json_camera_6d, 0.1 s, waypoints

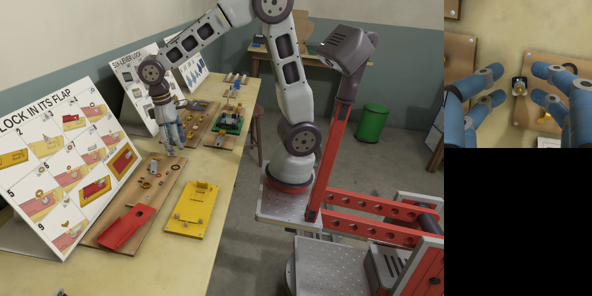R -153 -15 988, 20 85 49, 1 50 -87, 30, tips 18 -23 146, 18 23 146, -18 23 146, -18 -23 146. Base. Camera 539, 8 -87 -49
{"arm": {"position": [-0.153, -0.015, 0.988], "rotation": [0.980, -0.178, -0.087, 0.013, 0.497, -0.868], "gripper": 0.030, "thumb": [0.018, -0.023, 0.146], "index": [0.018, 0.023, 0.146], "middle": [-0.018, 0.023, 0.146], "ring": [-0.018, -0.023, 0.146]}, "base": [0.000, 0.000, 0.000]}

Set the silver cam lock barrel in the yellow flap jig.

{"arm": {"position": [-0.151, -0.009, 0.990], "rotation": [0.981, -0.174, -0.088, 0.010, 0.495, -0.869], "gripper": 0.030, "thumb": [0.018, -0.023, 0.146], "index": [0.018, 0.023, 0.146], "middle": [-0.018, 0.023, 0.146], "ring": [-0.018, -0.023, 0.146]}, "base": [0.000, -0.001, 0.000]}
